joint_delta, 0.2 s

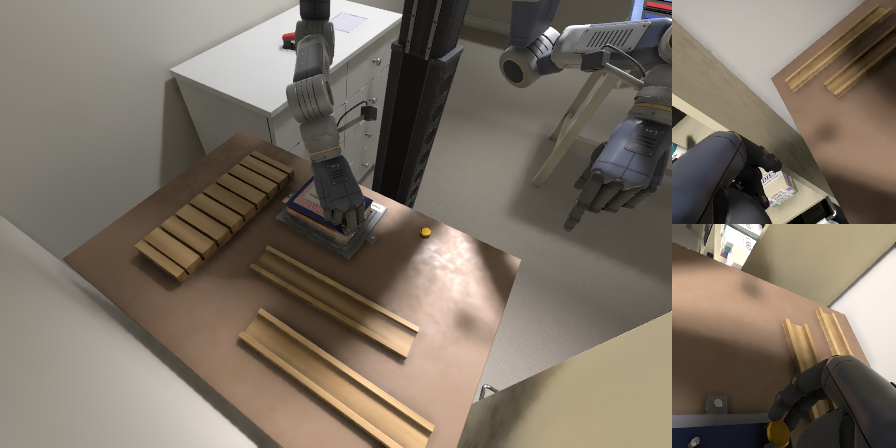R joints -35 21 -6 72 20 -58 -28, 420 152 69, 1 4 -100, 44 90 4, 17, tips 15 30 124, 24 63 125, 6 63 126, -10 41 58, -22 41 52. L joints -30 -29 97 114 58 -88 -42, 230 470 190, 0 -1 -100, -99 -11 0, 63, tips 15 7 124, 15 -99 126, 6 -44 74, -10 -40 66, -21 -39 59. Torso joints 752. Base. Camera 742 383 571, -48 -38 -79, -63 77 1

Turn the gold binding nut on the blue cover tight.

R320472648537247533820485t502511497i499495499m500494498r500501499l500500500 L499500500500499500501501t500500500i500499500m500500500r500499500l500500500 B500500500
